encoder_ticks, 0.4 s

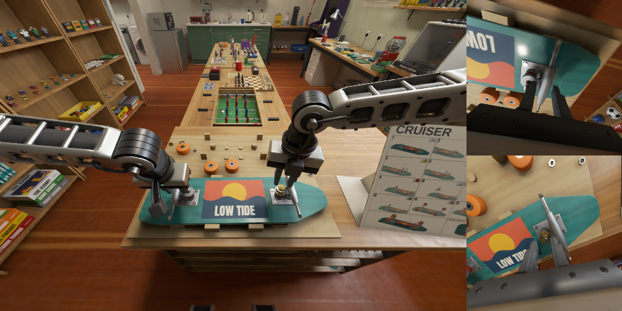R joints 106 40 -113 119 -85 74 88, 371 -138 123, 0 0 -100, -22 -98 0, 25. L joints 96 48 -110 131 -113 75 -92, 367 161 91, 26 2 -97, -2 100 1, 30. Torso joints 457. Base. Head 0 45. Camera 121 0 473, 71 0 -71, 0 -100 0
3257,2506,766,3400,1083,2888,3050,25,3141,2598,795,3543,764,2905,1004,30,457,0,0,2048,2047,2560

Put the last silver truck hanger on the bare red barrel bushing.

3257,2506,766,3400,1083,2888,3050,25,3153,2600,805,3547,783,2915,1000,35,457,0,0,2048,2045,2559
